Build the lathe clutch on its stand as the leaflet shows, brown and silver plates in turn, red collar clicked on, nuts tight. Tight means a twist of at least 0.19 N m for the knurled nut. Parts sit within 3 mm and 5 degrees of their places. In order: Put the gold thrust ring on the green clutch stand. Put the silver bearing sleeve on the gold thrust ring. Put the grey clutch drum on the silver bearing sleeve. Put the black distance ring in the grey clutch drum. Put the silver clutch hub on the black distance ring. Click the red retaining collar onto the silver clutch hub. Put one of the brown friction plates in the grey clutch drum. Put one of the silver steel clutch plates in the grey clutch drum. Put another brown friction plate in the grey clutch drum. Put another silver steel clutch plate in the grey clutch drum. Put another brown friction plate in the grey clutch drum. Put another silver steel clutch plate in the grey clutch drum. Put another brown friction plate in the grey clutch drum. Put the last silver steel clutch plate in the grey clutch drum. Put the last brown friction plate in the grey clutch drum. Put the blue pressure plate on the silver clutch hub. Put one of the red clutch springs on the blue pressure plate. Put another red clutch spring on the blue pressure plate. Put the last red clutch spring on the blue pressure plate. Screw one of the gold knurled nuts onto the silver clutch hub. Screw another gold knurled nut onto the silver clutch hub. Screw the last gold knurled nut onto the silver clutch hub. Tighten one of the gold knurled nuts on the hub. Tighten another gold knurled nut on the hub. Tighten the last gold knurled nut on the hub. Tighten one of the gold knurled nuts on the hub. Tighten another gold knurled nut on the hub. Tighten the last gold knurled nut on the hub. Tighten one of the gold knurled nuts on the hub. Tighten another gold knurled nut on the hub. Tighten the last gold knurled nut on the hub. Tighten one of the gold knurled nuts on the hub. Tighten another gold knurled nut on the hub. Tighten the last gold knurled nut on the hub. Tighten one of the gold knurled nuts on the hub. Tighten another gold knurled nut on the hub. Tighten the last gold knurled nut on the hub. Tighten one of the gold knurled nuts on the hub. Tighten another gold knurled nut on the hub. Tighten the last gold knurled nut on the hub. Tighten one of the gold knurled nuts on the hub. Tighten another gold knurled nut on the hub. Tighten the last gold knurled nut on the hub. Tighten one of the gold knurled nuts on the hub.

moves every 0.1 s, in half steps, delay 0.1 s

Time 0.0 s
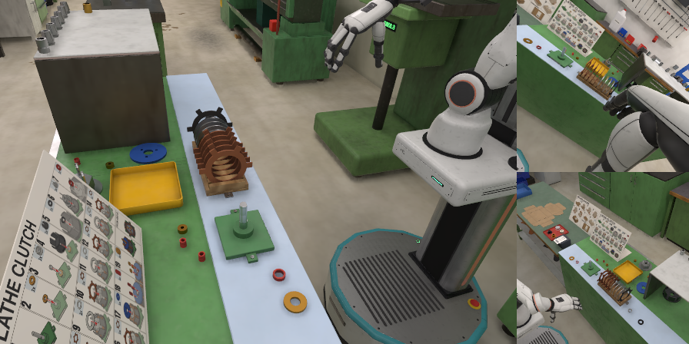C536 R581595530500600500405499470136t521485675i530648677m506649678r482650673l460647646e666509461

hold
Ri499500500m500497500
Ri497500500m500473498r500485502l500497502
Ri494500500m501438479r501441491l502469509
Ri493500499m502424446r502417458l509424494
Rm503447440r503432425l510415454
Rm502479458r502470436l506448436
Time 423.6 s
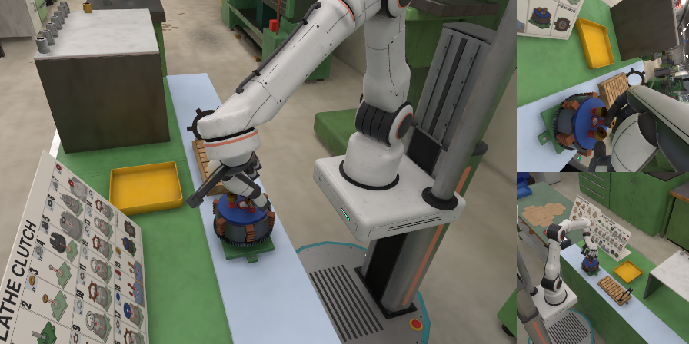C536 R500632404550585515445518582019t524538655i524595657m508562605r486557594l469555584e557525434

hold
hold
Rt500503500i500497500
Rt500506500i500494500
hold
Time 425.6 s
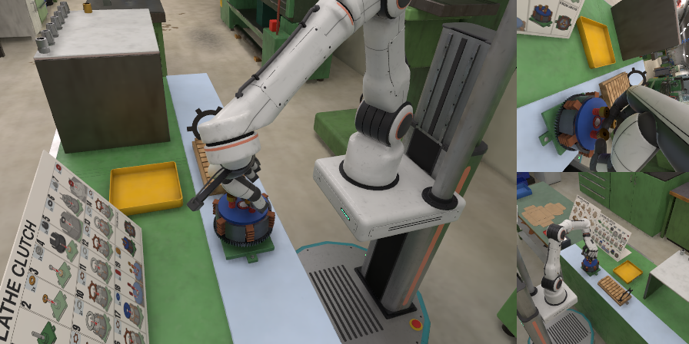C536 R500634404550585515445518582009t524543654i525584656m509562594r486557584l470558576e557525433

R501486502501506504500r500501497l500501497
R501482504503514508500m500502498r500502498
R503482503502526512500
R503486503503536516500
R503486503507544521500m500500499r499502499
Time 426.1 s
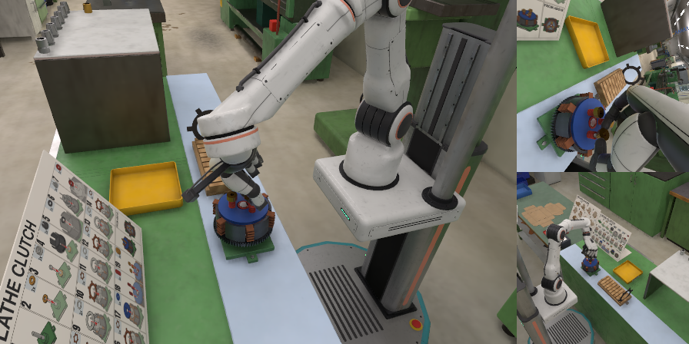C536 R500631404547588511454514588010t525543654i526584656m509564590r486559580l469559572e558525434

R505488502508548523500
R505488502508552523500
R506488504508552523500
R505490502508550523500
R506490500510550522500
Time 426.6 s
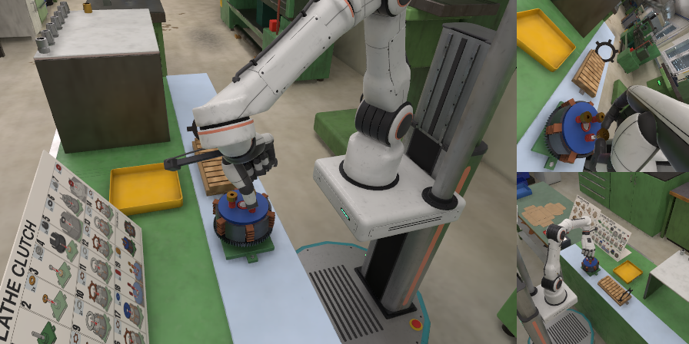C536 R500628404528596499498502600010t525543654i526584656m509564589r485561580l469559572e558524435

R506490500510550522500
R504490501508550523500
R504494501507546519500
R504500501506542517500
R503508501505530513500
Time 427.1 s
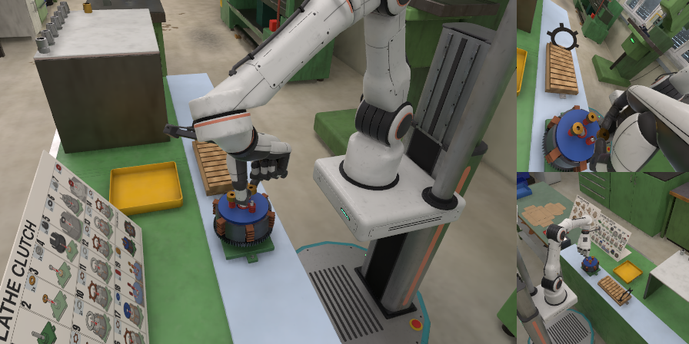C536 R500626403506600499545498589010t525543654i526584656m509564589r485561580l469559572e558525435

R503516501503520508500
R503518501501510504500
R501514502
R501506502
hold
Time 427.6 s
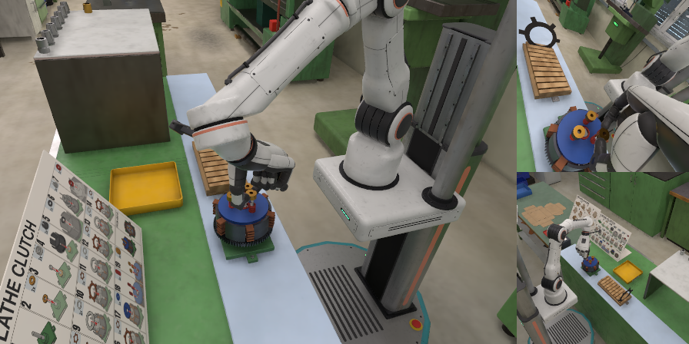C536 R500630403498600502560499580010t525543654i526584656m509564589r485561580l469559572e556525434

hold
hold
hold
R501504504
R502510506
R501512504
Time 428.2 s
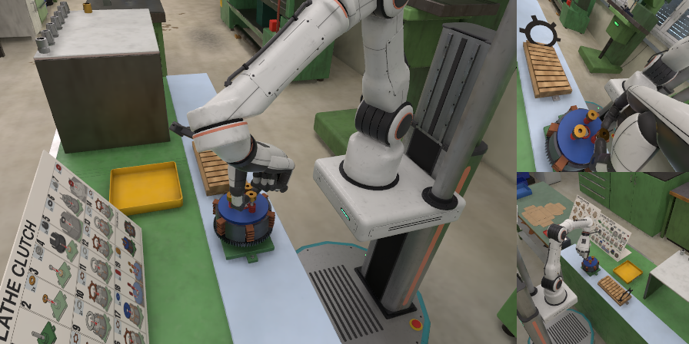C536 R500631403499600502559499581010t525543654i526584656m509564589r485561580l469559572e556525434

R501508502
R503506501
R504502501
R503500503
hold
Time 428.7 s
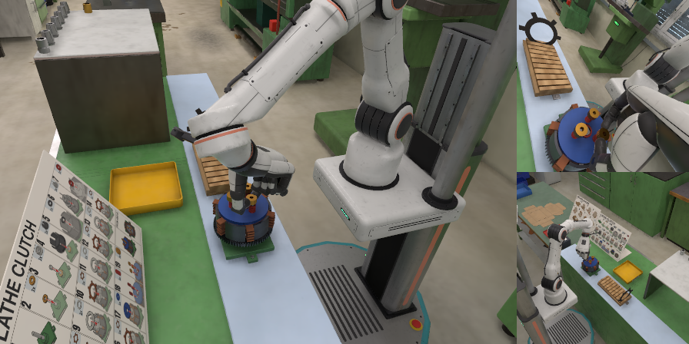C536 R501633403499600502559499581010t525543654i526584656m509564589r485561580l469559572e555526434

R499500504
R499502504
R499502503
R498502501
R500502500
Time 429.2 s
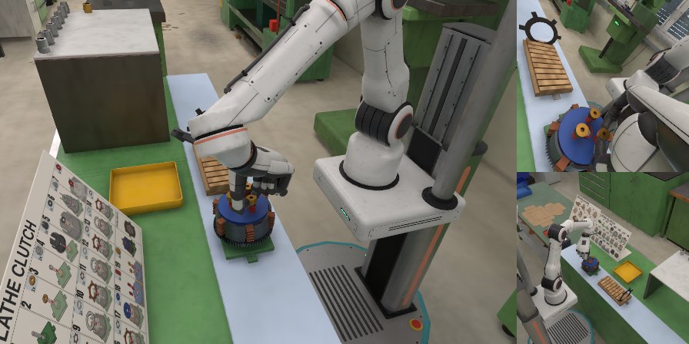C536 R500634403499600502559499581010t525543654i526584656m509564589r485561580l469559572e555526434

R503502501
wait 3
Rt500503500i500497499
Rt500501500i500499500
Rt500499500i500501500
Rt500498499
Rt500498499i500502499
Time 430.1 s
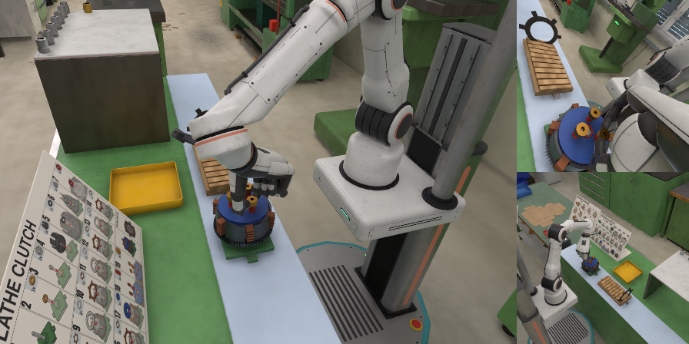C536 R500634403499600502559499581011t524542654i525586657m509564589r485561580l469559572e555526433

Rt500497500
Rt500495500i499507499m500499503r500499502l500499502
Rt500497501i499507500m500499508r501496505
Rt500500501m500497510r500497509l501497507
Rm500499510r500499506l501499504
Rm500500508r500500504l501498507
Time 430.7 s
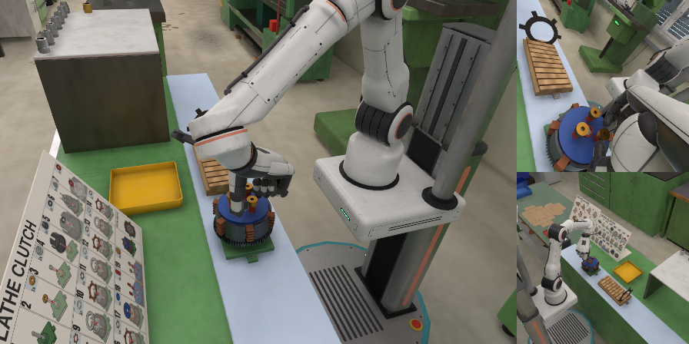C536 R500634403499600502559499581019t524538654i524593656m509562596r486557585l469558575e555526433

Rt500501500r500500503l501499506
Rm499501503r500500503
Rr500500503
Rm500500501r500500503
Rl500500501
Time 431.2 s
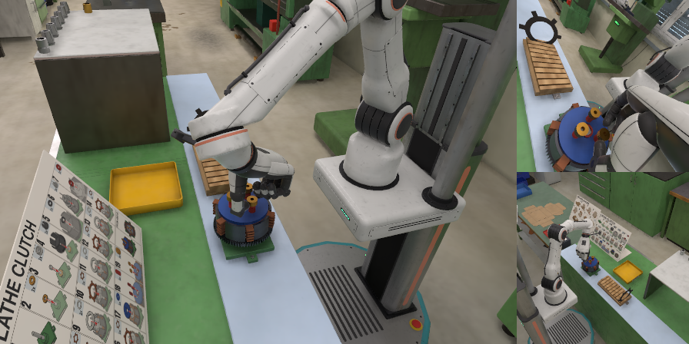C536 R500634403499600502559499581018t524539655i524594656m508562605r486557592l470556584e555526433

R501492502
R501486502
R501476502
R501472502l501500500
R501472504
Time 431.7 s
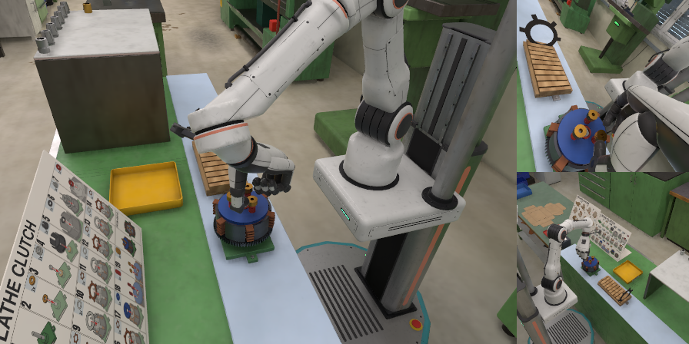C536 R500631403499600502559500581017t524539655i524594656m509562605r486557593l469556585e556525434

R501478504
R501486502
hold
hold
hold
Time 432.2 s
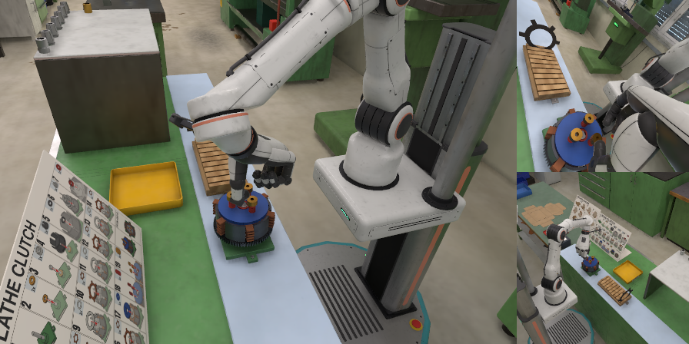C536 R500627403499600502559499581017t524539655i524594656m509562605r486557593l470556585e557525435

Ri500500501
Rt500496505i500504506m499500506
Rt500482517i497522519m498503527
Rt501465522i504541521m497532559
Rt500456514i507541512m499576562
Rt498465503i506525501m501572539
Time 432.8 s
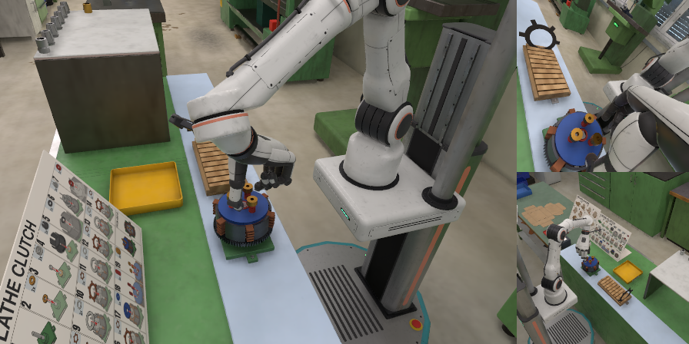C536 R500627403499600502559499581071t525511676i525630679m507578655r486557593l470556585e557525435

Rt497481497i506510498m502543510
Rt497493498i504506498m502522500
Ri503504499
Rm501508500
hold
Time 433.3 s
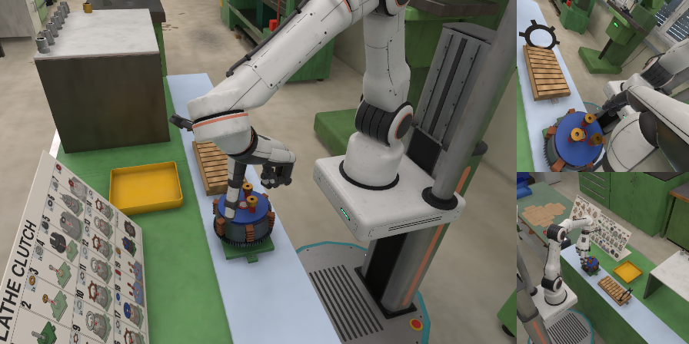C536 R500627403499600502559499581136t521485675i533649677m509649678r486557593l470556585e557525435

hold
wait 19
R501498502498494501500t500509501i500493501m500496500
R501496502498488501500t500515501i500487501m500490500
R503492503501480502500t500515501i500486501m500488500
R503492503501472502500t500513500i501489500m500488500
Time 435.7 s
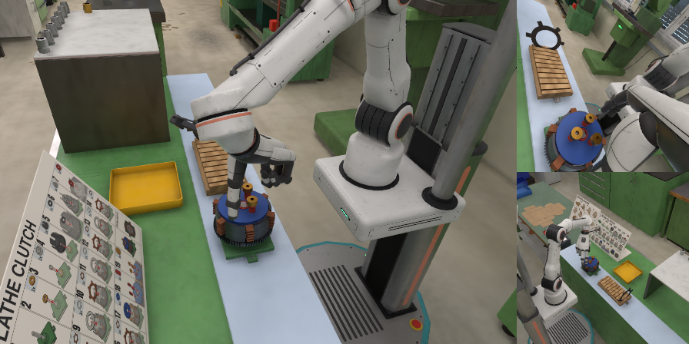C536 R500626403498600501554500584122t521497676i533638678m509642678r486557593l470556585e558524436

R503492503501466502500t500513500i501489500m500488500
R501490504501464504500t500514500i500489500m500488500
R501490502501464502500t500514500i500489500m500488500
R501488502501462502500t500511500i500489500m500488500
R501490502503462501500t500510500i500489500m500488500
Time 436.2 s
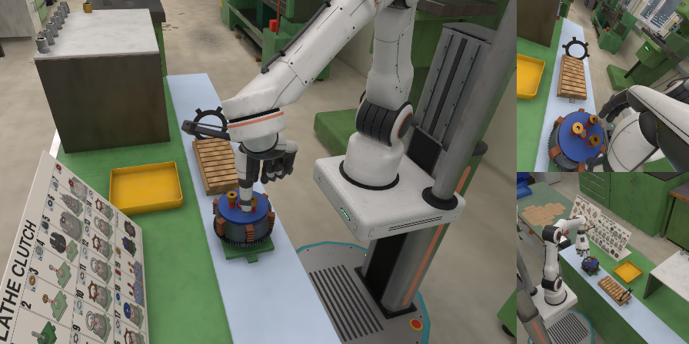C536 R500624404496600501523500597082t521517677i534620678m509622678r486557593l470556585e565522439

R503490501503464501500t500509500i500488500m500488500
R501490502503462501500t500508500i500488500m500488500
R501490502503462501500t500508500i500487500m500488500
R500490500503462501500t500509500i500487500m500488500
R500490500503462501500t500509500i500488500m500488500
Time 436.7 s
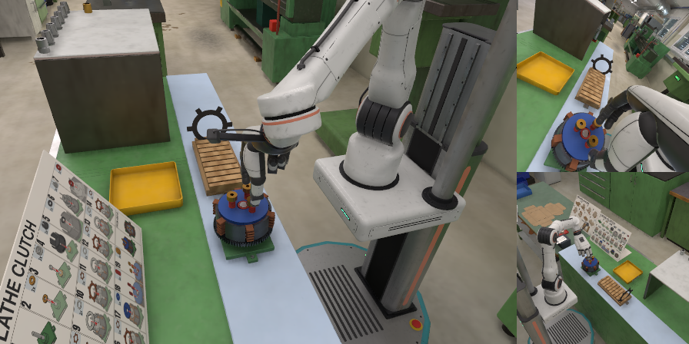C536 R500622404495600501486498599049t521531677i534600678m509602678r486557593l470556585e572519444

R501492502502462499500t500510500i500494500m500494500
R501492502502464499500t500503500i500496500m500494500
R500490500503462501500t500503500
R500490500503462501500t500502499i500497499m500498499
R500490500503462501500t501511497i499494498m500495498r500500497l500500497
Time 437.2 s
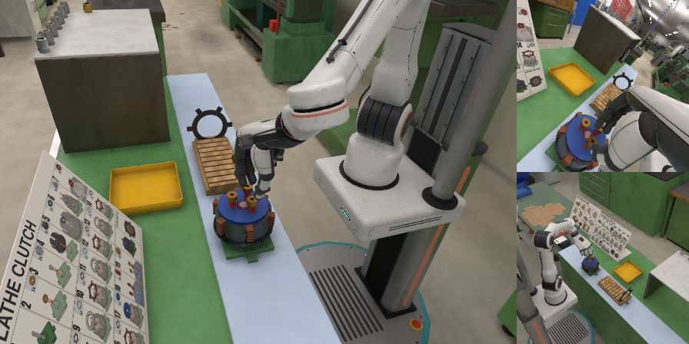C536 R500620403494600502451496587029t521540677i534590678m509591678r486557593l470556585e579517452

R500492500503462501500t500501500i499500500m500499500r500500501l500499500
R500492500503462501500t500505499i499498499m500496499r500500499l500500499
R500492500503464501500t501510498i499496499m500495499r500500496l501501497
R500496500502466499500t500498501i501503501m500502501r500500501l500500501
R500500500502470499500
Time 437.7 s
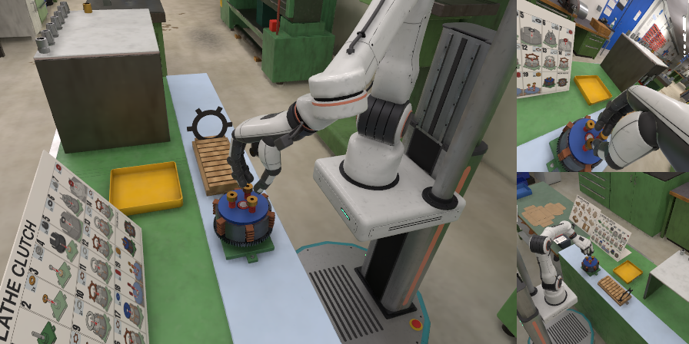C536 R500618403493600503423493564012t522552674i532585677m509585676r486557590l470556582e586517461

R500510500501476502500i501505501r500500503
R502518499501484502500r500500501
R501518502
R499514503498498501500
R499508503
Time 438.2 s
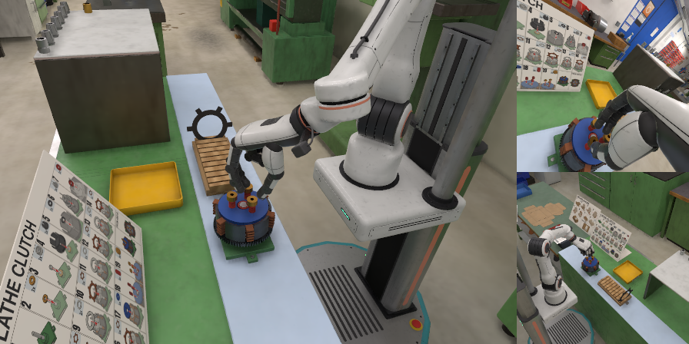C536 R500622402493600503414492550026t521543677i534590678m509590678r486557594l469555585e589517465

R501502502
hold
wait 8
R501510502
R501522502
R501528502
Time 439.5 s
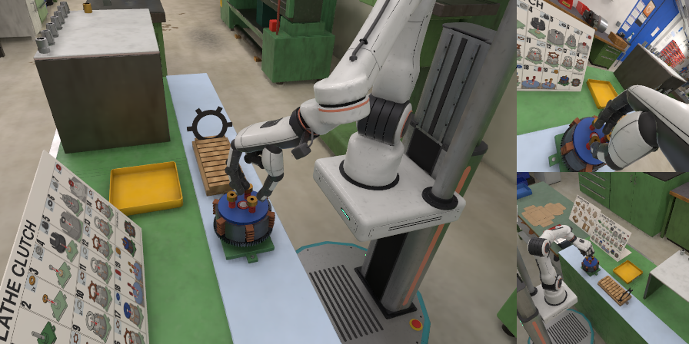C536 R500623402492600502414492550026t521543677i534590678m509590678r486557594l469555585e588517465

R501524502t500503500i500498500m500497500
R501518502t500505500i500495500m500495500
R499510503t500505500m500495500
R499504503t500501500i500501500m500499500
Rt501511496i499497498m500495497r500500498l501501498
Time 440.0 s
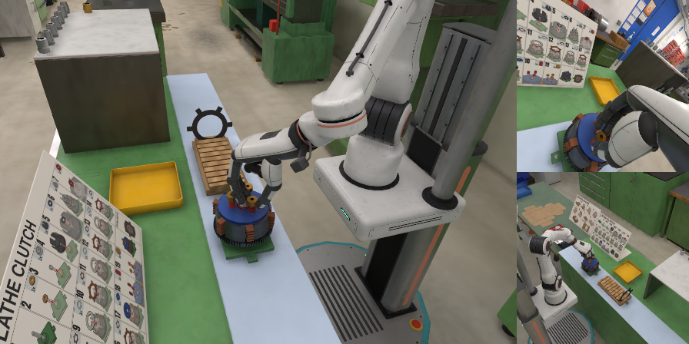C536 R500629402492600502414492550019t521546677i534586678m509587678r486557594l469555585e586517462

Rt502522492i498492497m499490495r500500496l501501496
Rt503529490i498488496m499487494r500500496
R498500501500506500500t503532488i498488496m499484493r500500496l501501496
R497500499500542500500r500500496l501501496
R496500495500580500500r500500496
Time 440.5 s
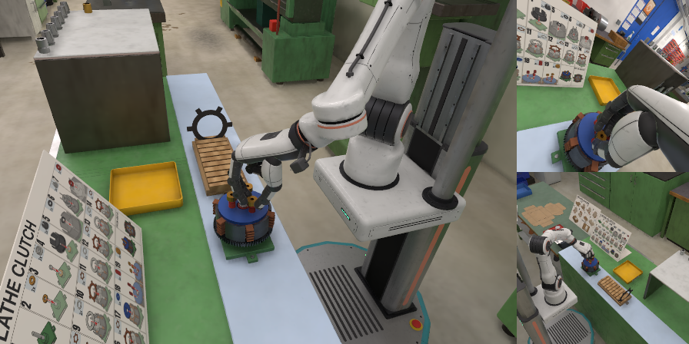C536 R500630402492600502415492552014t522549676i533583676m509586677r486557589l470556580e586517461

R494500496502600499500t502530488r500501496l500501497
R492500496502612499500t502527490m499485494r500501496l500501497
R492500501499616498500t503526491i499491497m499485494r500501496l500501497
R492500503497614499500t503523491i499492497r499501496l500501497
R493498505497614499500t503521493
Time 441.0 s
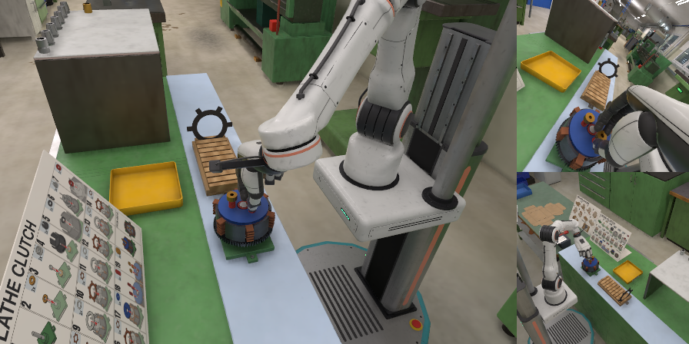C536 R499629402497600508492492599013t521551675i533583676m508587678r486558583l470558575e566522436

R493498505497616499500t502519493i499493498m500486494r499502498l500501498
R496498506497614499500t502518494
R498498505497614499500t501516495i499494498m500488495
R498496505497616499500t500507498i499497499m500494498
R500494506497612499500t499500500i499500500m499500500r500499500l500500501
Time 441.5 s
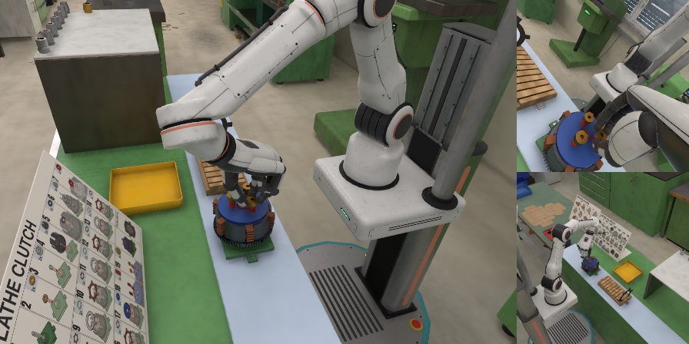C536 R499629403505600506584493553013t522551676i534583677m509587678r486560580l469559572e547529433

R500488500496542501500t499499500i500501500m500501500
R502478493496450501500t500499500i500501500m500501500
R502478489498398501500t500498499i500501499m500501499
R504484492500384500500t500498500
R505492496502384499500t500496501i500502501m500501500r500499506l500499502
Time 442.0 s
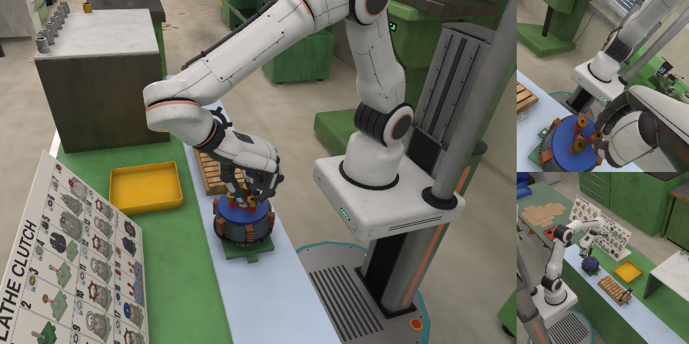C536 R499626402506600504588493547017t522549676i534586677m508590678r486559580l468559573e548529434

R506496498503384501500t500496501i500503501r500499505l502496505
R506498500503384501500t500497501m501500500r500499510l502496506
R507498502503384501500t500498500i500502500l501498507
R508500504501384502500r500500506
R508504504501388502500t500501500m500498500r500500504l500500505
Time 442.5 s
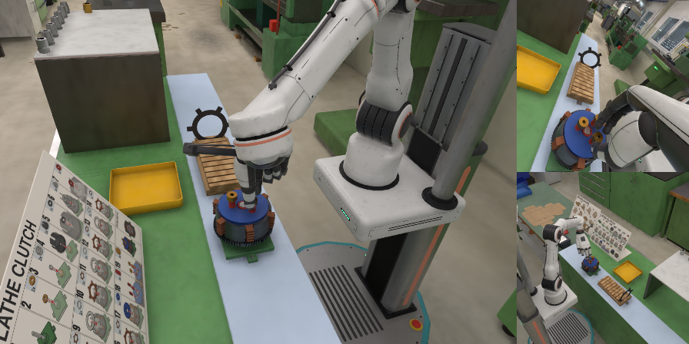C536 R499626402499600507497493600025t521544677i534589677m509591678r486557590l470555580e566522437

R506510504501392502500t500504500i500497500m500494499l501500503
R504516505501396502500
R504514505499440503500t500504500i500496500m500499500
R503508501499522503500t499500500i500501500
R499502496498584501500t501511497i499497499m499495498r500500498l500500498
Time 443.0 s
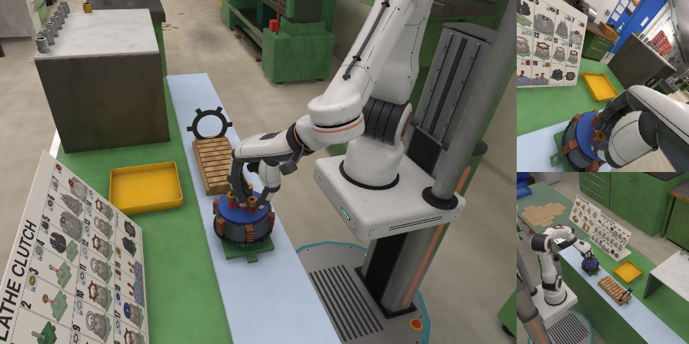C536 R500629402493600504419492559019t522546677i534586678m509587678r486557594l470555585e584517458

R496502495500608500500t503524492i498491497m499488495r500500496l501500496
R497504499501616497500t504532487i498485495m499482492r500500496
R496504501499616498500t503529489i498488496m499481492r500500496l501501496
R494500502499614498500i498487495m499480491r500500496l501501496
R497500503499614498500t501526490i497488496r500500496
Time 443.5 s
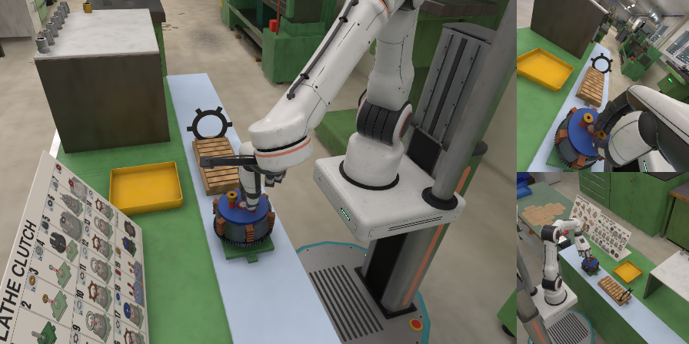C536 R499629402498600507503493600013t523552675i534584677m509589678r486557589l470556580e564523435

R497500503497616499500t501524490i498489496m499481492r500501496l500501497
R497500503497614499500t501522492i498490497m499482493r500501496l500501497
R499500503497616497500t500515495i499493498m499488495r500500498l500500498
R501498504496616499500t500503499i499498499m500497499r500499501l501499501
R501492502496588499500t499499500i499500500m500501500r500499503
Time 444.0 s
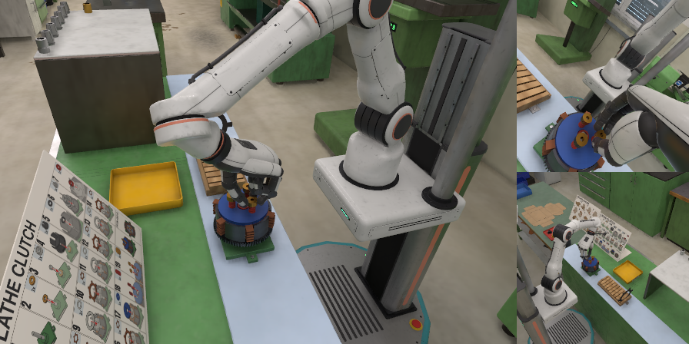C536 R498629403506600506590492544013t523552675i534585677m509588678r486557584l470557575e546530433

R501482497496502499500t499499500i499501500m500502500l500500502
R503474497496422499500t499498500i499501500m500502500l500500501
R501476504498390501500m500502500
R498486518501386502500t499496501i500502500m500501500r500500502l501500502
R497492528503384501500t499495500m500499499r500501504l501499503
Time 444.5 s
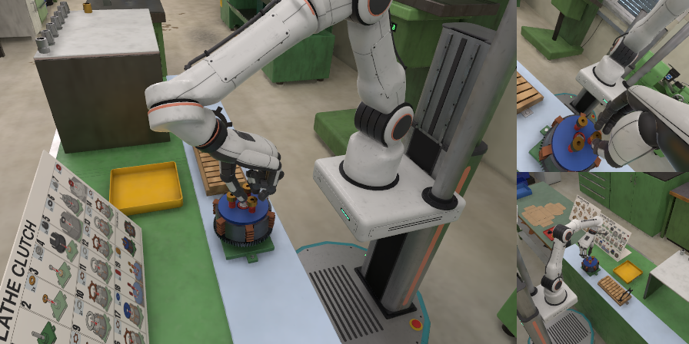C536 R498625403505600504584494554018t523549676i533587677m509591679r486556586l470556577e549528434

R498496532504384501500t499495500i500502500r499501505l501498504
R498498537504382501500t499497501i500502501r500500503l500500502
R497498535503384501500t499498501r500500503l500500502
R499502528503386501500l500500502
R503506520503388501500t500503500i500497500m500497500r499500502l500500503
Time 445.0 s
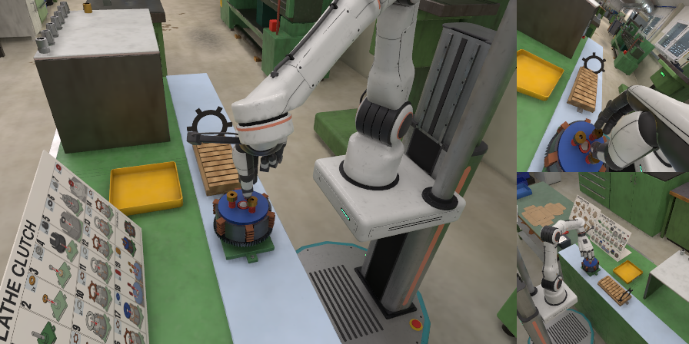C536 R497625411498600506490494599026t522543677i533590678m509591678r486557592l470555582e570520443

R505514513501398502500t499505500i500494500m500495500
R503520509501404502500m500495500
R502516506501428504500t500503499i500498499m500499499
R501506502499466504500t501507498i500498499m500498499r500501498l501501498
Rt500510498i500497499m500496499r500500496l501501496
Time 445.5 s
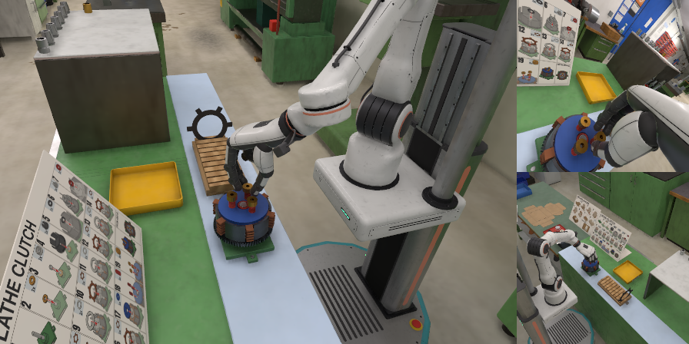C536 R497629414493600503416493553018t522546677i533584678m509587678r485557594l470555585e591517466

R499500503t500509498m500495499r500500496
Rt500510497i499497499r500500496l500500497
R498502501502522499500t500511497m500494498r500501497l500501497
R499502498502562499500i499497499r500501497
R499502496500590500500t500512496m500493497r500501497l500501497
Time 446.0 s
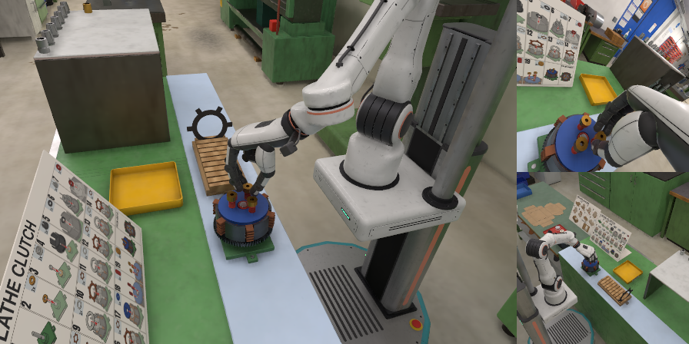C536 R497629414492600503418492557015t522548676i533582677m509587678r486557588l470557579e590517466

R497502497501602497500t500513496i500496499m500492497r500501497
R495502498501610497500i499495498m499490496r500501497l500501497
R496502499501612497500t500513496i499494498r500501497l501501497
R496500499499614498500t501513496m499489495r500501497
R496500499499616498500r500501497l500501498
